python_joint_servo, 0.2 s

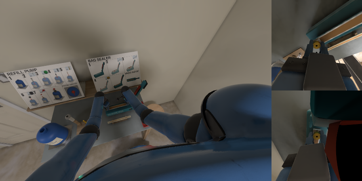R joints -12 27 57 0 -83 87, 577 -110 111, 0 0 -100, -96 -26 0, 25. L joints -13 31 50 0 -81 -35, 592 100 113, 0 0 -100, -74 -67 0, 26. Torso joints 830. Base. Camera 99 -26 968, 56 -21 -80, -35 -94 0
right.servo_j([-0.207, 0.468, 0.990, 0.004, -1.456, 1.511])
right.gripper.move(0.025)
left.servo_j([-0.221, 0.540, 0.875, 0.004, -1.418, -0.611])
left.gripper.move(0.026)
torso.move(0.830)
base.move(0.000, 0.000, 0.000)

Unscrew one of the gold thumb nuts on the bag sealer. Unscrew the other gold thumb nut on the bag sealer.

right.servo_j([-0.207, 0.469, 0.990, 0.005, -1.459, 1.040])
right.gripper.move(0.016)
left.servo_j([-0.221, 0.539, 0.876, 0.005, -1.416, -0.149])
left.gripper.move(0.016)
